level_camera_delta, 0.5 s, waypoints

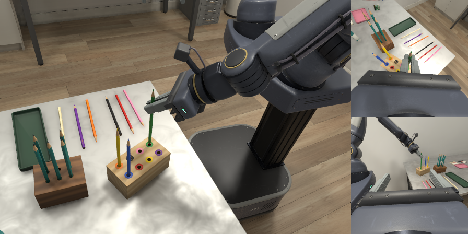R 4 371 869, 23 7 -97, -97 -2 -23, 110. L -4 435 456, -72 66 22, 29 0 96, 6. Camera 628, 8 71 70, 99 -11 0

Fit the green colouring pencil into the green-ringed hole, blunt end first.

R500500500500500500500 L500511500500500500494
